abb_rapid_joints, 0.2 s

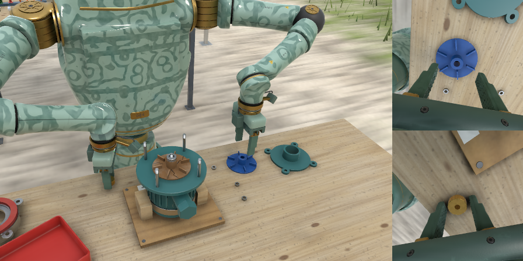R joints 86 37 -115 130 -144 87 4, 309 -138 15, 0 -1 -100, 94 -34 0, 39. L joints 100 61 -115 129 100 -85 4, 369 259 78, 1 0 -100, 100 -1 1, 64. Torso joints 310. Base. Camera 1072 -221 720, -74 34 -58, 39 92 4
T_ROB_R: MoveAbsJ [86.2,37.1,-114.7,129.7,-144.0,86.9,3.7], vmax, fine, tool0;
T_ROB_R: g_MoveTo 39.0;
T_ROB_L: MoveAbsJ [100.4,61.3,-114.9,128.9,99.8,-84.9,3.8], vmax, fine, tool0;
T_ROB_L: g_MoveTo 63.6;
Set_torso [309.9];
Set_base [0.0,0.0,0.0];

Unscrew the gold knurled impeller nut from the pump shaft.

T_ROB_R: MoveAbsJ [86.2,37.1,-114.7,129.7,-143.9,86.8,3.7], vmax, fine, tool0;
T_ROB_R: g_MoveTo 40.0;
Set_base [0.1,0.0,0.0];
